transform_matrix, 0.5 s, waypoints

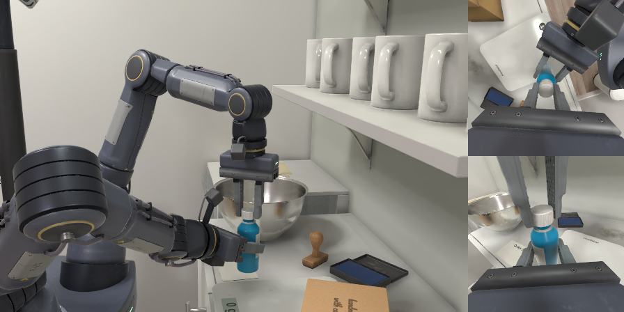R 445 63 124, 58 74 -34, 79 -61 0, 44. L 443 61 197, 0 0 -100, -97 23 0, 29. Camera 531 -839 526, -13 96 -23, 99 13 1
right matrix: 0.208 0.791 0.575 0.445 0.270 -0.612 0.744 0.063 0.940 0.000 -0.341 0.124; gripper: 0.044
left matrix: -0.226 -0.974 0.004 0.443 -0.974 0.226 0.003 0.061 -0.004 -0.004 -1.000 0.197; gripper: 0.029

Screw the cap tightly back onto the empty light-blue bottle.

right matrix: 0.209 0.791 0.575 0.445 0.269 -0.612 0.744 0.063 0.940 -0.001 -0.341 0.124; gripper: 0.038
left matrix: -0.226 -0.974 0.001 0.443 -0.974 0.226 0.002 0.061 -0.002 -0.001 -1.000 0.194; gripper: 0.023
